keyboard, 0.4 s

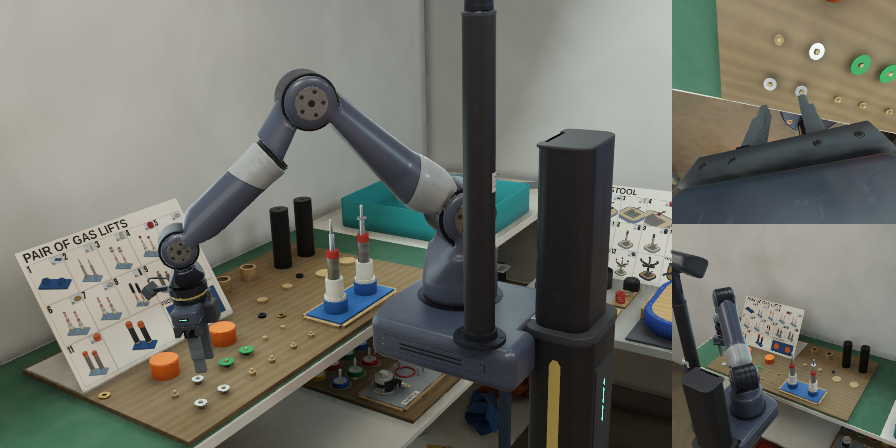R -281 667 1280, 9 100 0, 8 -1 100, 41. Base. Camera 1589, -2 31 95, 100 6 0

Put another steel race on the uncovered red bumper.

> a10 f21 s16 e1 j4
